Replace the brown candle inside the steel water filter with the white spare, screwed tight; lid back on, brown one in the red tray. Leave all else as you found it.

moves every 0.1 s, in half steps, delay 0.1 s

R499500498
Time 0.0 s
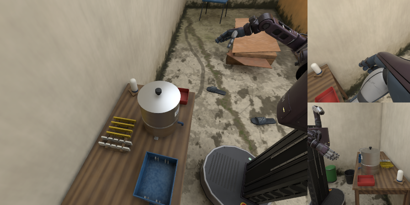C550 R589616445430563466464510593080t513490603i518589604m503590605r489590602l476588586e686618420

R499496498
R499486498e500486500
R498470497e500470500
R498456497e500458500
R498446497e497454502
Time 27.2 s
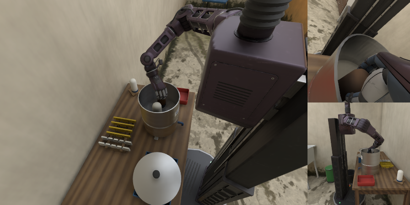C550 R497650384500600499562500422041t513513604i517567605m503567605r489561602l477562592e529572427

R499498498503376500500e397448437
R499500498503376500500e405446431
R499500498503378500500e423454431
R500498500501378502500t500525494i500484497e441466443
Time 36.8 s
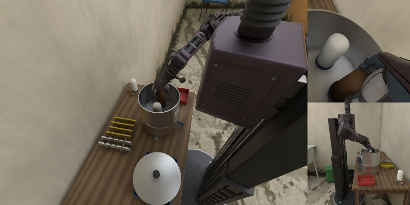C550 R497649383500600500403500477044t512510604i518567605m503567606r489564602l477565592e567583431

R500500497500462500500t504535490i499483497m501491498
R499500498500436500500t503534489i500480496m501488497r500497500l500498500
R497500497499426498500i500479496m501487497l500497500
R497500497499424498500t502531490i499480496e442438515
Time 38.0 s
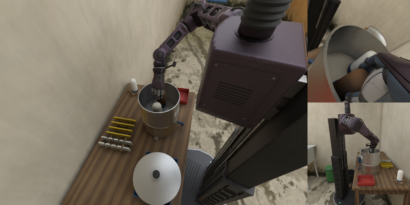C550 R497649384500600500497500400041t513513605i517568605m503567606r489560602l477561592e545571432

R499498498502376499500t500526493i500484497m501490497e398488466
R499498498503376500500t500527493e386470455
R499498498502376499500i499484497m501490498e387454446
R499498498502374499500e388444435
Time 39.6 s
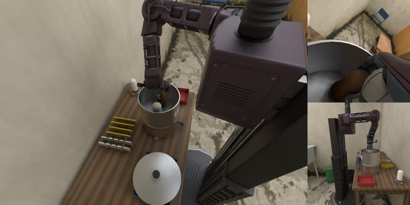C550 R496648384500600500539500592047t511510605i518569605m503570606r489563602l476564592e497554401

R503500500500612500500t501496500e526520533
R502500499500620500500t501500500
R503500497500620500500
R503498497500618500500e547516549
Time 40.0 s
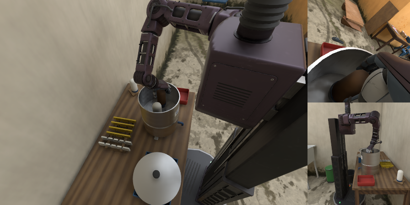C550 R496648384500600500589500546057t512504605i518574605m503574606r489573602l476575592e501557408

R503500497500616500500t500501500
R503500497498616501500e558508550
R503500497498618501500e579520559
R502498496498618501500e597534562
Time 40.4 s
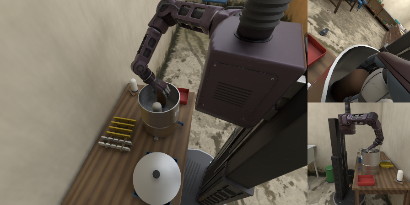C550 R497649384500600500595500468056t513505605i518574605m503574606r489573602l476575592e512560418

R503498495500616500500
R505500496500618500500
R502500496500618500500e604514540
R500500494500616500500
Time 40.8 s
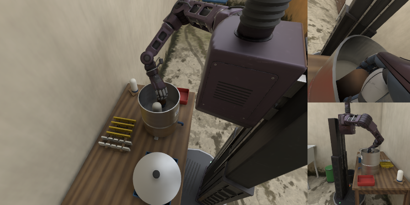C550 R497648384500600500542500409056t513505605i518574605m503574606r489573602l476575592e530565429

R500498494498610501500e592510522
R502498496500602500500e584508516
R502500496500592500500
R500500494500582500500e556512505
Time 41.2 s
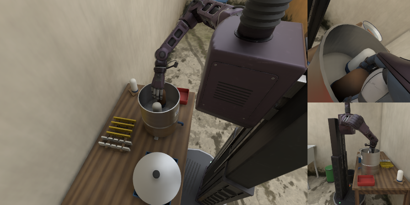C550 R497648384500600500468501405056t513505605i518574605m503574606r489573602l476575592e548567434

R498498491498576501500e564540498
R499498493498576501500t500504500i500496500m500495500r500495500l500497500e577562492
R500500497500578500500t500501500i500499500m500497500l500495500
R498500501501574502500t500512499i499494500m500497499r500495500
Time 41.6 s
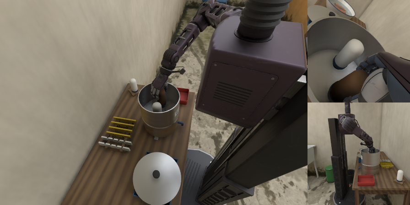C550 R497648383501600500425500434054t513506605i518573605m503573606r489573602l477574592e560573434

R496500501501552502500t500504500m500495500r500495500l500496500
Rt500504500i500495500m500495500r500495500l500495500
R496498498t500498500i501500500m500495500r500495500
Rt501508499i500497499m500499499
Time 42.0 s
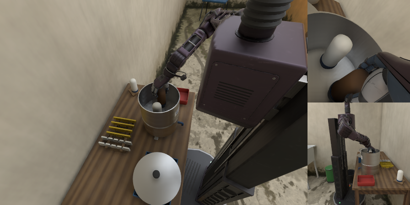C550 R497648383500600500406500465044t512511605i517568606m503568606r489566602l477568592e566580432

R499500498500500500500t502522496i499490499m500496499
R500500497500488500500t503534490i499484497m500493498
R500500497500460500500t503534489i499483497m500492498
R500500497500434500500t503534489i500480496m501489498r500498500l500497500
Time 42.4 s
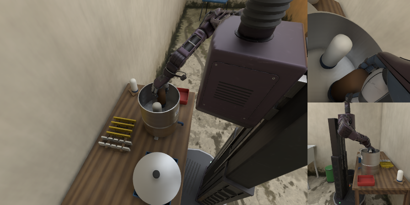C550 R497648383500600500407500463041t513513604i518567605m503567605r489563602l477565592e566580432

R497500497500424500500
R497500497500422500500t502532490
R499500498502420499500t502529492i499483497m501490498
R499500498502412499500t502525493i499485497m500491498e451498497
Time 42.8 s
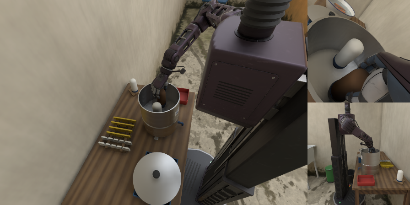C550 R497648384500600500433500425040t513514604i518567605m503567605r489561602l477563592e558571434

R499500498500404500500t501522495i499487498m500492498
R499500498497394500500t500520496i499488499m500493499
R500500497499386498500t500519496
R500500497502384499500e413506477
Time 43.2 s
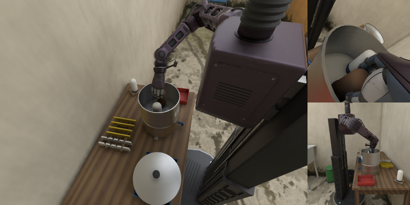C550 R497648384500600500491500400041t513514604i518567605m503567605r489561602l477562592e548572433

R500500497502382499500e405496471
R499500498500382500500t500523495i500487498e397476464
R499500498500382500500t500525494i500486497m501492498e388456454
R499500498503382500500t500526493i500485497e387444444
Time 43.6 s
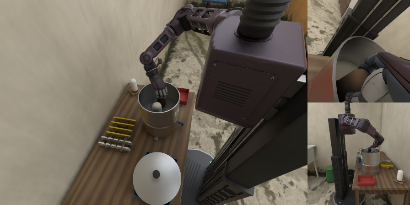C550 R497648384500600499564499423041t513513604i518567606m503567606r489561602l477562592e529572427

R499498498503382500500e397446437
R499498498503382500500e410450434
R500498500503380500500e423456434
R502498499503382500500e438460439
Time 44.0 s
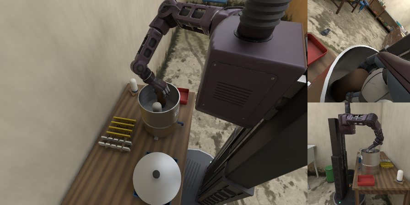C550 R496648384500600499600500491041t513514604i519567605m503568605r489561602l477562592e510561416

R500498497500384500500
R499500496500384500500t502524494m500491498e462480451
R499498496501388502500
R500498497503412500500
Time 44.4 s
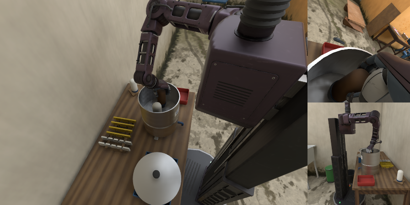C550 R496648384500600499575500566041t511514604i519567605m503568605r489561602l477562592e499555405

R500498497500440500500t503523495i498486498
R500494497500464500500
R500490497500478500500
hold
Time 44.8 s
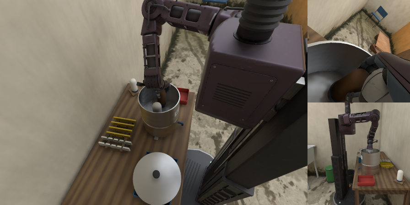C550 R496648384500600499537501593041t512514604i518567605m503568605r489561602l477562592e497553401

hold
hold
R500480497500512500500
R500462497500528500500
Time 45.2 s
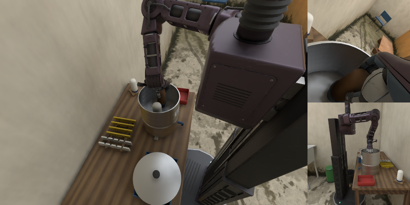C550 R496647384500600500532500595041t512514604i517567605m503568605r489561602l477562592e496552401

R500444497501554502500
R502434499502576499500i500486498r501497499e525458523
R502424499500594500500e528438518
R499418498500602500500e537434522
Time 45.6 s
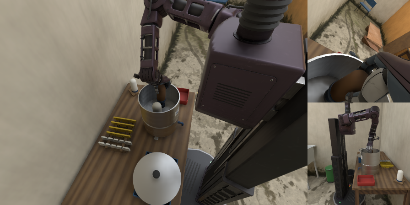C550 R496638384500600500561500579041t513514605i518567605m503568605r489561602l477562592e500545404

R499416496500604500500e547446531
R500416497499606498500e557460543
R498424504494604500500t500522495i499487498r500499500e567466548
R493434514492598499500e571478550
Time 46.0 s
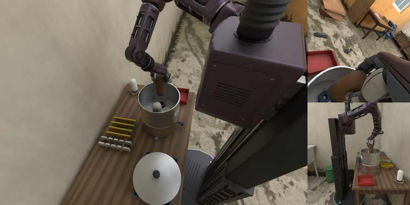C550 R496621384500600500598500521041t513514605i519567605m503567605r490560602l477562592e509534410

R484448524484590503500e576500556
R477462532480584507500m501492498r500498500
R469482544473574512500
R466496552471566519500
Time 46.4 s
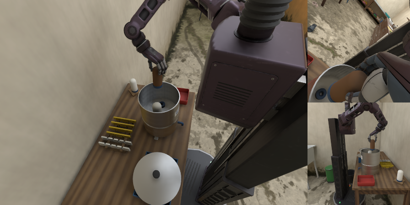C550 R493611388496600491591500459041t513514605i519567605m503568605r490561602l477562592e523533421

R462506561469560526500e579564551
R461512562470558530500e580572545
R465520561475556532500e578578536
R470526557480554532500e574572526
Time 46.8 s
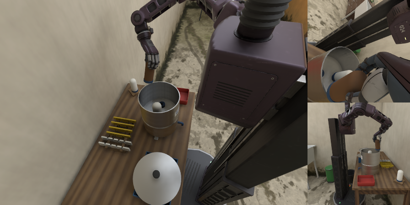C550 R485611400474594477565500424041t513514605i519567605m503568605r489561602l477562592e539544431

R477534556485554531500e576568519
R484542553489554530500
R493556550492556528500e575566505
R500568547495554525500e575570499
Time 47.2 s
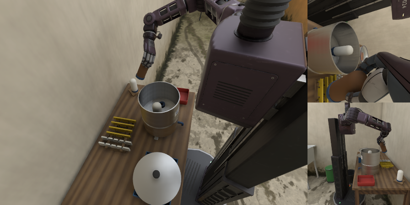C550 R479618412447583481533499405041t513514605i519567605m503568605r489561602l477562592e553557435

R512584545498554520500e573572493
R521594543501554517500e563566488
R527604538503554513500e560566484
R530604535503552513500e553566479
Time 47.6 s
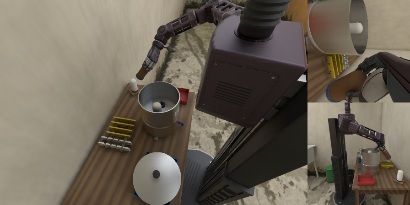C550 R480633422433574502496499400041t513514605i519567605m503568605r489561602l477562592e566570434

R540600529505550512500e555564475
R555598524503548510500e559566468
R573584509504540507500e571556463
R583568496505530506500e576548457
